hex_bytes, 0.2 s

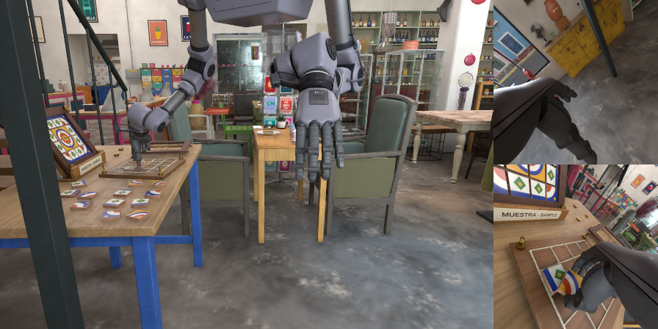R -443 326 1234, -1 100 -1, -40 0 92, 43, tips 15 18 124, 23 76 125, 5 76 126, -12 42 57, -27 39 52. L 106 157 560, 0 100 0, 15 0 99, 96, tips 15 12 123, 26 -105 124, 5 -106 125, -16 -106 122, -40 -102 103. Base. Camera 1162, 0 27 96, 100 1 0

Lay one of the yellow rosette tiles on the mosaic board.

6609C07FC7FA805B77B398008008008008008008008008007FE80F7F37FE80A7F2800800800800800800000800800800800800800800800800800800800800800800800800800
